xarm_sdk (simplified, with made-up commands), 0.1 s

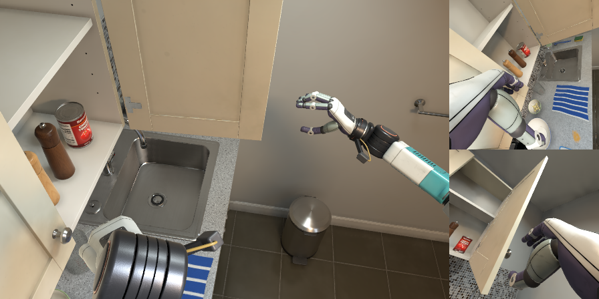R 663 -395 1532, 72 60 -35, 39 7 92, 64, tips 15 8 122, 21 87 123, 4 87 123, -13 88 120, -28 88 105. L 466 189 1693, 0 0 -100, -100 0 0, 93, tips 15 10 122, 21 -103 119, 4 -105 123, -13 -106 119, -28 -101 98. Camera 207 232 2221, 52 -41 -75, -59 -81 3
right.set_servo_cartesian([663.1, -395.5, 1532.3, 111.0, -10.7, 125.9])
right.set_gripper_position(583)
right.move_thumb(14.9, 8.1, 122.2)
right.move_index(20.9, 86.6, 123.1)
right.move_middle(4.1, 87.2, 123.3)
right.move_ring(-12.5, 87.7, 119.7)
right.move_little(-27.6, 88.2, 104.6)
left.set_servo_cartesian([465.7, 189.1, 1692.8, 179.9, -0.1, -89.9])
left.set_gripper_position(850)
left.move_thumb(15.0, 9.7, 122.0)
left.move_index(21.3, -103.4, 119.1)
left.move_middle(4.0, -104.9, 122.9)
left.move_ring(-12.6, -105.6, 119.4)
left.move_little(-28.4, -101.5, 98.4)

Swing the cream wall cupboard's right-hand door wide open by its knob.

right.set_servo_cartesian([658.1, -394.6, 1531.6, 111.1, -10.8, 126.2])
right.set_gripper_position(585)
right.move_thumb(15.0, 7.8, 122.2)
right.move_index(20.8, 86.5, 123.3)
right.move_middle(4.1, 87.4, 123.4)
right.move_ring(-12.5, 87.9, 119.7)
right.move_little(-27.6, 88.5, 104.9)
left.set_servo_cartesian([466.6, 189.5, 1692.5, 180.0, -0.1, -89.9])
